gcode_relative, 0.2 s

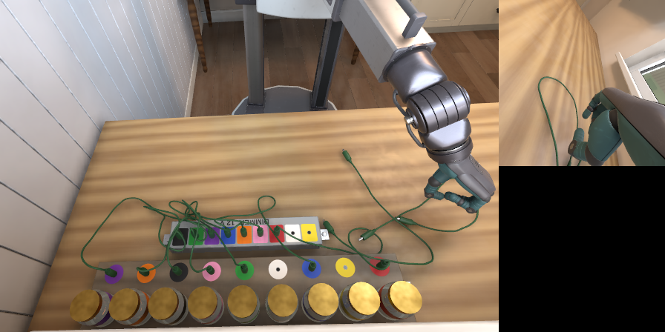R 731 329 49, 27 -6 -96, 26 97 1, 7, tips 18 29 104, 18 66 105, 6 36 87, -9 31 78, -18 32 70. Base. Camera 1026 -17 582, -55 -11 -83, -12 99 -5

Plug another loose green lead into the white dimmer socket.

G91 G1 X-17.1 Y23.5 Z-8.9 A2.0 B7.7 C0.2 S6.5
